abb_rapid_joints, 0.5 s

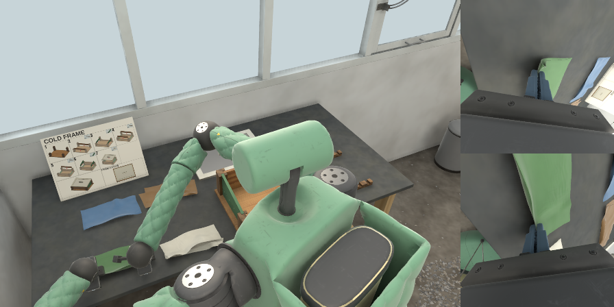R joints 87 -1 -114 109 57 -91 50, 560 208 27, 46 -19 -87, 80 -33 50, 2. L joints 68 77 -95 126 -132 47 -49, 630 374 27, 46 -19 -87, 80 -33 50, 3. Torso joints 699. Base. Camera -295 489 1235, 58 -51 -63, -67 -74 -3
T_ROB_R: MoveAbsJ [86.5,-1.3,-114.0,109.3,57.5,-90.9,49.7], vmax, fine, tool0;
T_ROB_R: g_MoveTo 2.3;
T_ROB_L: MoveAbsJ [67.6,77.0,-95.4,126.0,-131.8,46.6,-48.7], vmax, fine, tool0;
T_ROB_L: g_MoveTo 2.7;
Set_torso [698.9];
Set_base [0.0,0.0,0.0];

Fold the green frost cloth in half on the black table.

T_ROB_R: MoveAbsJ [87.4,-1.3,-112.3,110.7,59.2,-92.3,49.9], vmax, fine, tool0;
T_ROB_R: g_MoveTo 30.9;
T_ROB_L: MoveAbsJ [68.8,78.6,-94.5,127.9,-129.0,48.7,-50.4], vmax, fine, tool0;
T_ROB_L: g_MoveTo 31.4;
